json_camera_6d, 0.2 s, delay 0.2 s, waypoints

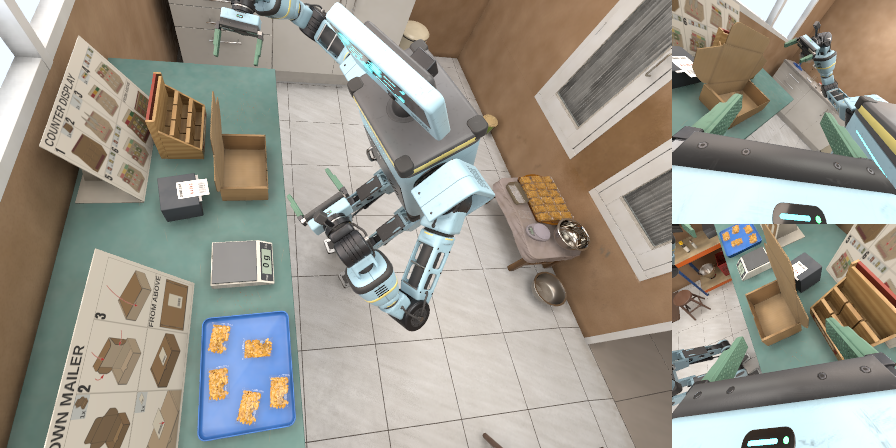R -306 -513 1006, -20 96 19, -98 -18 -11, 110. L -68 -99 860, -51 -76 41, 83 -56 -1, 110. Base. Camera 987, 18 -46 -87
{"right": {"position": [-0.306, -0.513, 1.006], "rotation": [0.072, 0.204, -0.976, -0.977, -0.184, -0.110], "gripper": 0.110}, "left": {"position": [-0.068, -0.099, 0.860], "rotation": [-0.236, -0.331, -0.914, 0.826, -0.564, -0.008], "gripper": 0.110}, "base": [0.000, 0.000, 0.000]}

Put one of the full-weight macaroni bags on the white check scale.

{"right": {"position": [-0.306, -0.514, 1.006], "rotation": [0.071, 0.204, -0.976, -0.977, -0.183, -0.109], "gripper": 0.110}, "left": {"position": [-0.069, -0.093, 0.860], "rotation": [-0.237, -0.331, -0.914, 0.825, -0.565, -0.009], "gripper": 0.110}, "base": [0.000, 0.000, 0.000]}
